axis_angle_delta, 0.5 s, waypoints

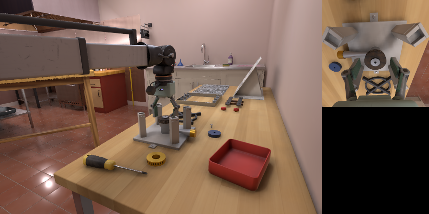R 825 -227 81, 0 0 -100, 2 100 0, 76. Base. Camera 239 -508 311, 85 44 -28, 44 -90 -4

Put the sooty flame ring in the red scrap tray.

position: 0.0 0.0 -0.5; rotation: 1.00 0.02 0.05 0.1; gripper: 3.6
base: 0.0 0.0 0.0
